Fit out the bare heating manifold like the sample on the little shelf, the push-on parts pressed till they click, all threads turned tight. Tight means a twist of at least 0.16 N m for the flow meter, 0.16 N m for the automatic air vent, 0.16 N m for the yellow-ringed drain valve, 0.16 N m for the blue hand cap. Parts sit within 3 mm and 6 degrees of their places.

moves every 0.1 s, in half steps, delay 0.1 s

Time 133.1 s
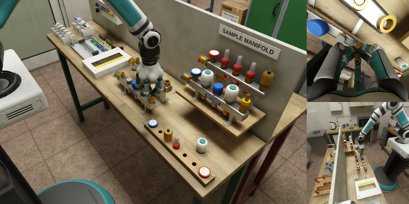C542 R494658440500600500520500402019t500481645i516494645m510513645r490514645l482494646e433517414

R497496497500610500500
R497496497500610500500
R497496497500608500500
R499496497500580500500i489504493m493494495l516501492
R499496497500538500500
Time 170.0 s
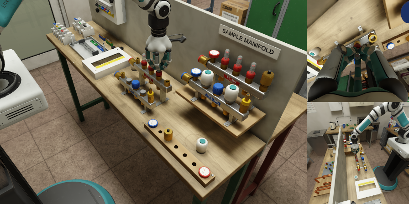C542 R503643465500600500427500432011t500485646i513496646m507510646r492511647l485495647e432520423

R499498497500488500500t500499499m500501499r499500499
R499498497500450500500i501500499m501501499r499500499l499500499
R498498499500412500500t500497500i503499500m502502500r498502500l497499500
R498498499500396500500r498502500l497499499
R499498497500392500500m502502500l498499500
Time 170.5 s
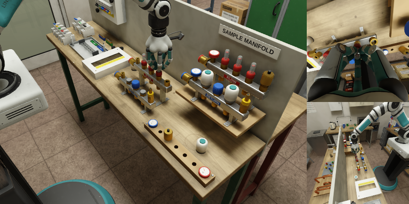C542 R503643465500600500455500411016t500483645i515496645m508512645r491512646l483494646e432520423

R499498497500392500500i502499500m502503500r498503500l499500500
R499498497500392500500i502499500
R499498497500392500500m502502501
R499498497500392500500i502499501
R499498497500392500500m501501501
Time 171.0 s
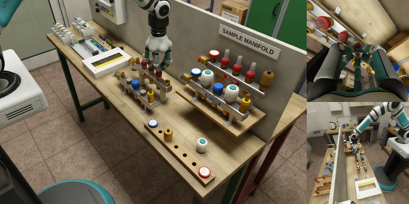C542 R503643465500600500549500413022t500481646i518494646m511515646r488516646l481493646e432520423

R499500497500392500500
R499500497500392500500
R499498497500392500500t500499501
R499498497500392500500
R499498497500392500500
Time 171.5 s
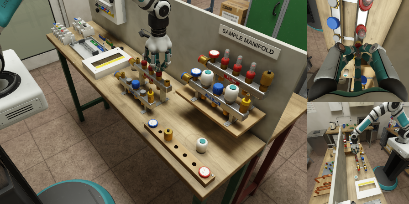C542 R503643465500600500600500494024t500480646i519494647m512516647r488516647l481494646e432520423

R499498497500392500500
R501498498500392500500
R501498498500392500500
R499498497500392500500
R499498497500392500500
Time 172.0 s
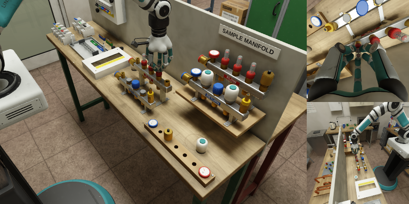C542 R503643465500600500560500580024t500479647i519494647m512516647r488516647l481494646e432520423

R499498497500392500500
R499498497500392500500
R499498497500392500500
R498498499500392500500
R498498499501392498500
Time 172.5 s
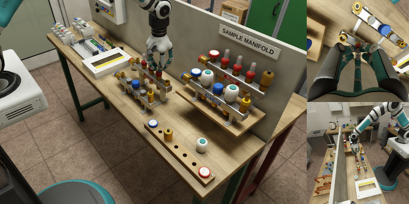C542 R503643465500600500475500597024t500479647i519494647m512516647r488516647l481494646e432520423

R499498497501392498500
R499498497500392500500
R499498497500392500500
R499498497500392500500
R499498497500394500500
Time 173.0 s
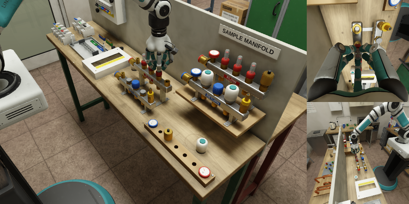C542 R503643465500600500403500523024t500479647i519494647m512516647r488516647l481494646e432520423

R499498497500424500500
R499498497500466500500
hold
hold
Rt500503500i498501500m498498500r501498500l502501500
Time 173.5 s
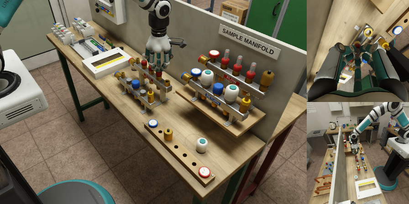C542 R503643465500600500405500469024t500479647i519494647m512516647r488516647l481494646e432520423

Rt500506500i495502500m497496500r503496500l504502500
R499498497501502498500m497496500l504502500
R499498497501510498500t500506500i495502500m497496500r503496500l505502500
R499498497500546500500t500501499i499500499m499499499r501499499l501500499
R499500497500584500500t500504497i495501497m497496497r503496497l506502497
R499500497500604500500t500507495i492503494m495493494r505492494l510502494
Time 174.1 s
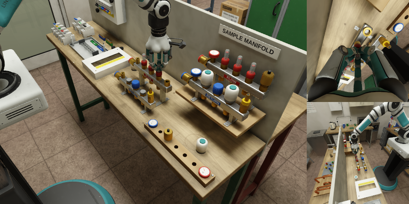C542 R503642465500600500401500483014t500485648i514496647m509512647r491513647l485496647e432520423

R499498497500608500500t500510495i489504493m492490493r507488493l513503493
R499498497502608501500t500510495i488504493m492490493r507487492l514502492
R499496497500608500500r506488492
R501496498500608500500
R501498498500608500500m492491493
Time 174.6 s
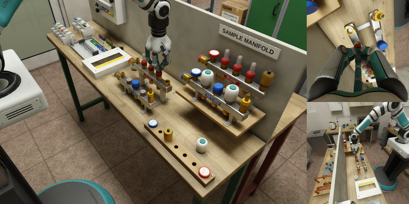C542 R503643465500600500430500572011t500487646i511496645m508510645r493512646l486497646e432520423

R501496496500610500500i489504493r505488493
R501496496500610500500
R501496496500608500500
R501496496501608498500
R502496494501608498500
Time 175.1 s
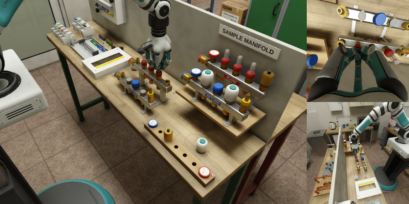C542 R503643465500600500522500597011t500487646i512496645m508510645r493512646l486497646e432520423

R500496494500608500500
R500496494500608500500i489505493m491491493r505487492l514500492
R500496494500608500500
R500496494500608500500
R500496494500608500500
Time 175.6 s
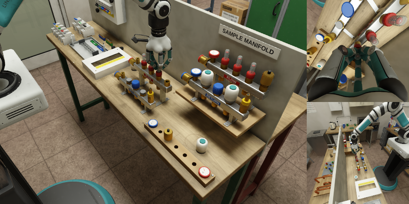C542 R503643465500600500594500535011t500487646i512496645m508510645r493512645l486496646e432520423

R500496494500608500500
R498496493500610500500r504487493
R498496493500610500500
R498498493500608500500
R498498493500608500500
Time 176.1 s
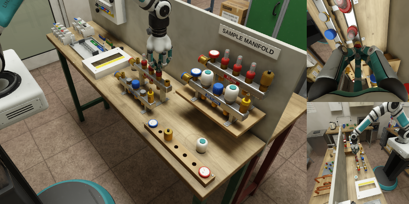C542 R503643465500600500580500440011t500487646i512496645m508510645r492512645l486496646e432520423

R498496495500608500500
R498496495500608500500
R498498495500608500500
R498498495500608500500
R497496497500608500500
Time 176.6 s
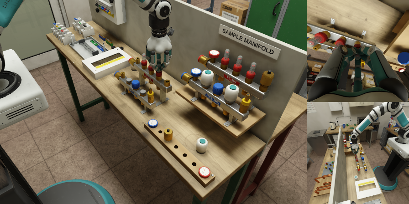C542 R503643465500600500494500400010t500487646i512496645m507510645r492511645l486495646e432520423

R497496497500608500500
R497498497500582500500
R497496497500538500500m491492493l514502492
Rt500508495i491504494m493494495r503490494l512501493
Rt500507496i493504495m494496496r502491495l510501494
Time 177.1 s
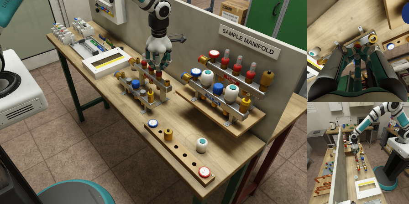C542 R503643465500600500427500432010t500486646i511496645m507510645r492511646l486495646e432520423

R499496497500500500500t500508496i492504495m494494496r503490495l511501494
Rt500504498i496502498m497497498r502495498l506501497
R498496499500498500500t500501500i500500501m501500500r501500500l501500500
Rt500499500i501500500r500501500l499500500
R499498497500498500500m500501500
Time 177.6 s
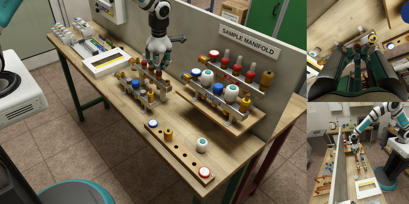C542 R503643465500600500427500432012t500486647i512496645m507510646r491512646l485495646e432520423

R499498497500470500500t500499499i501500499m500501499r499500499l499500499
R499498497500428500500t500499499i501499499m501501499r499501499l499500499
R496498499500402500500t500497500i503499500m502503500r498503500l497499500
R499498497500394500500t500497500m502502500r498502500
R499498497500392500500t500498500r499501500l499499500
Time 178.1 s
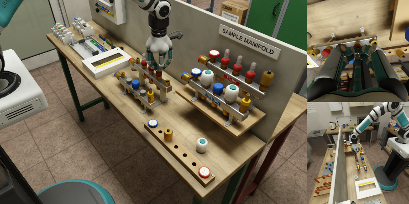C542 R503643465500600500463500407016t500483646i514495645m509512645r490513645l483494646e432520423

R499498497500392500500t500499500m501501500
R499498497500392500500t500499500i502499501m501502501r500501501
R499498497500392500500m501502501l499500501
R499498497500392500500i502499501m501502501
R499498497500392500500i502499501r500501500
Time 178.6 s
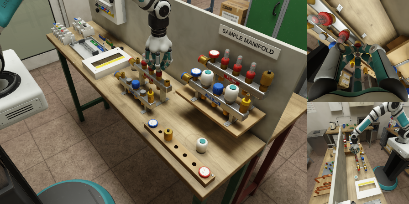C542 R503643465500600500557500418022t500480646i517494646m511515646r489515646l482493646e432520423

R499498497500392500500m501501501
R499500497500392500500
R499500497500392500500
R499498497500392500500
R501498498500392500500
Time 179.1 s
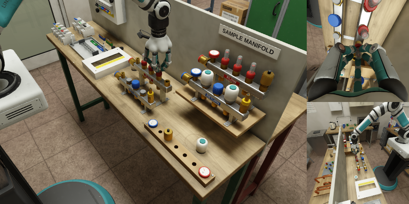C542 R503643465500600500600500503023t500480646i519494647m512516647r489516646l481493647e432520423

R500498500500392500500
R498498499500392500500
R499498497500392500500
R499498497500392500500
R499498497500392500500
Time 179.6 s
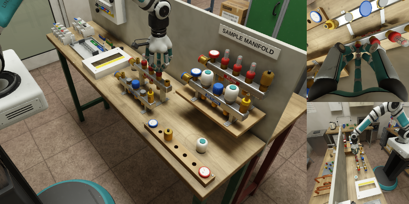C542 R503643465500600500552500585024t500480646i519494647m512516647r489516646l481493647e432520423

R499498497500392500500
R499498497500392500500
R499498497500392500500
R499498497500392500500
R499498497500392500500
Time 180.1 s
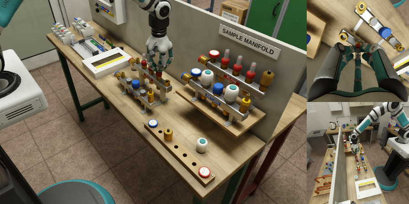C542 R503643465500600500457500590024t500480646i519494647m512516647r489516646l481493647e432520423

R499498497500392500500
R499498497501392498500
R499498497501392498500
R498498499500392500500
R498498499500404500500
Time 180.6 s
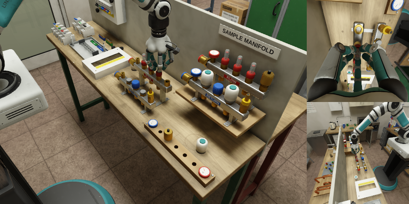C542 R503643465500600500401500514024t500480646i519494647m512516647r489516646l481493647e432520423

R499498497500444500500
hold
R499498497500498500500
hold
Rt500502500i498501500m498498500r501498500l503501500
Rt500504500i495502500m497496500r502496500l505502500
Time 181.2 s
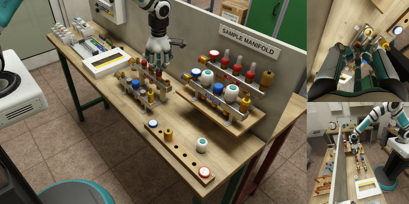C542 R503643465500600500405500469024t500480646i519494647m512516647r489516646l481493647e432520423

R499498497500502500500t500504500m497496500l505502500
Rt500504500i495502500m497495500r503496500l506502500
R499498497500502500500t500504500i495502500m497495500r503496500l506502500
R499498497500504500500t500501500r503496500l501500499
R499500497500516500500t500506496i491503494m494492494r506492494l511504493
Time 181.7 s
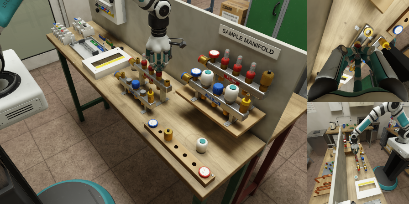C542 R503643465500600500404500471013t500485647i513496647m508511648r491512647l486495648e432520423

R499500497500552500500t500516490i478507484m486482484r513482484l524508483
R499500497500584500500t500517489i478508483m486481483r514481483l526508482
R501498498501600498500t500517490i477508483m485481483r514480483l527507482
R500496496501604498500t500519487i474509479m483478479r515477479l530508477
R501496496500604500500t500521485i471510476m481476475r517474476l533508474
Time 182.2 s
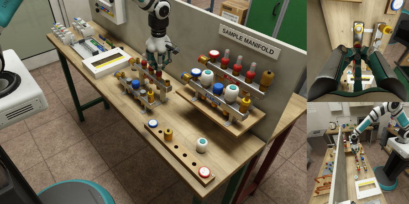C542 R503643465500600500405500532009t500487645i511496646m507509646r493511646l487497647e432520423

R501496496500604500500t500523483i469511473m480474472r518472473l535509471
R501496496500604500500t500522484m479474473
R501496496500604500500
R501496496500604500500m479475473l535508471
R501496496501604498500
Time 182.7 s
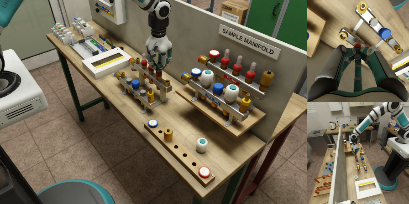C542 R503643465500600500471500596009t500487645i511496646m507509646r493511646l487497646e432520423

R500496494500602500500
R500496494500602500500
R500496494500604500500
R500496494500604500500i470511474r517471473l535507472
R500496494500604500500
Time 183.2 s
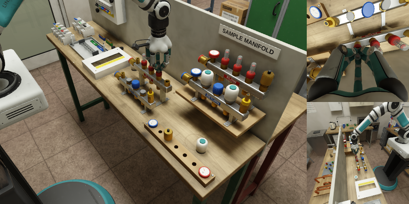C542 R503643465500600500561500579009t500487645i511496646m507509646r493511646l487497646e432520423

R500496494500604500500
R500496494500604500500
R498496493500604500500
R498496493500604500500i470513474m477476473r515471474l535505472
R498496495500598500500i470515473m475478473r513470474l535502473
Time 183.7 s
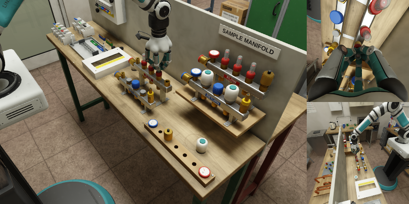C542 R503644465500600500600500497009t500487645i511494646m511507646r496512645l488499646e432520423

R500496496500584500500i470517473m473479473r510470475l534499473
R500494496500562500500i470519473m471480473r508469475l534497473
R500494496500534500500t501522484m471481473r506468475l535495473
Ri471520473m470483474l535493473
Rt501522485i472522473m469483474r504467476l536491473
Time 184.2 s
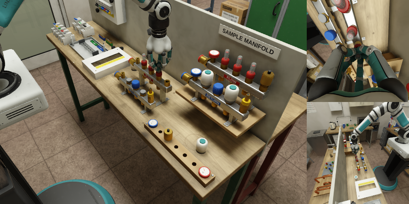C542 R503644465500600500583500445009t500487645i510492646m512504645r500512644l489502645e432520423

Rt501522484i472522472m469484474r503467475l536490472
R500494496500508500500t501522484i472523472m468484474r503466475l536489472
R500494496500532500500t502522484i472524472r502466475l536488472
R500494496501546498500t502522485i473525472m467485474r501465475l536487473
R500494496501534498500t502522485l536485473
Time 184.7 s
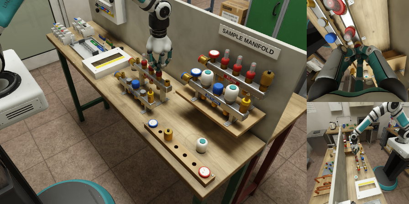C542 R503644465499600500575501434009t500487645i510492646m512504645r500512644l488501645e432520423

Rt502522485i473526472m466486474r500464475l537484472
Rt502522484i474527472m466487474r499464475l537482472
Rt502522484i474528471m465487474r498463474l537481472
Rt502515491i478518481m476487482r502473483l529492481
Rt500504498i495505497m494498497r500494497l507498497
R500494496498504499500t500499500i501500500m500501500r500501500l499500500
Rm500501500r499500500
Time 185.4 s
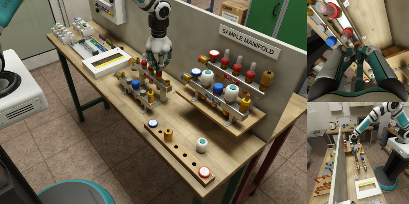C542 R503644465500600501568501427010t500486645i510491646m513504645r501512644l488502645e432520423

R499490497500504500500t500500499i500501499m499501500r498500500l499499500
R499472497t500500499i500501499m499501499
R500454494500498500500t500498499i502500499m500503499r497502499l497498499
R501442485500490500500t500493500i508500499m503510499r491506500l492494500
R501444475500482500500t500488501i513500500m504515501r487508502l488492501
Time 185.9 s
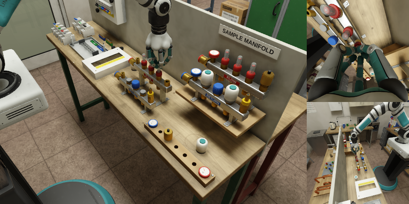C542 R503640465500600500567500425015t500484645i513491646m514506646r499514645l486502646e430518422

R503462458500472500500t500488501i513499501m504515501r487509502l488492501
R505484446500464500500t500493501i509500501m502510502r491506502l492494501
R505500440500462500500r495503501
R505508440500462500500
R504512442500464500500
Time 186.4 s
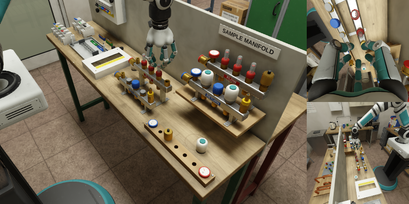C542 R504631454500600500584500446042t500471646i527491646m518523646r484524646l473492646e427513416

R504514442500464500500r499500500
R504518442500462500500
R504520442498462499500
R504520444498462499500
R503520446500462500500
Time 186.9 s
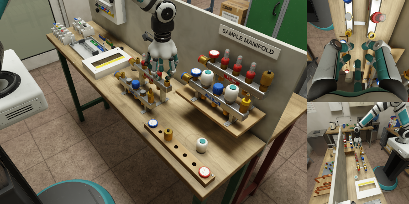C542 R506635439500600500597500478042t500470647i528491646m518523647r483523646l473491646e428512410

R505522446500464500500
R503524446500464500500
R505524446500462500500
R505524446500462500500
R503524446498462499500
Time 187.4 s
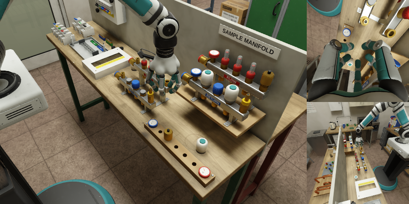C542 R507642425500600501599500512043t500470647i528491646m518523647r483523646l473491646e432514405

R503526446498464499500
R502526448500464500500
R504528450500462500500
R504528450500462500500
R504530450500464500500
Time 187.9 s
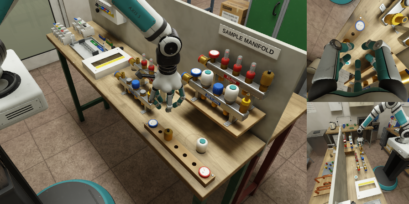C542 R509649411500600500589500545043t500470647i528491646m518523647r483523646l473491646e436516400

R504530450501464498500
R502534454499464497500
R501538462498472499500
R502538473500482500500
R499528487500492500500
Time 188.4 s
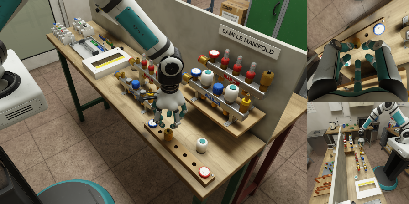C542 R510659399500600500571500571043t500470647i528491646m518523647r483523646l472491646e441521395

R498514495
hold
hold
R497498501
hold
hold
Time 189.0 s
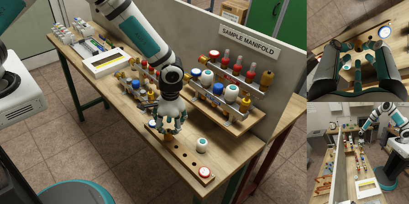C542 R510663397500600500568500573043t500470647i528491646m518523647r483523646l472491646e443523394

R497498501
hold
R497498501
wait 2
R497512501
R497526501
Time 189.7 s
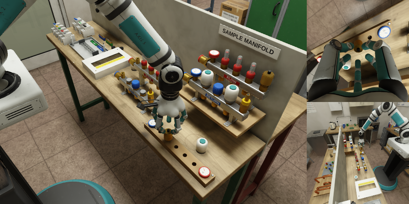C542 R510663397500600500568500573043t500470647i528491646m518523647r483523646l472491646e443523394

R497536501
R498536499
R498528499
R498518499
hold
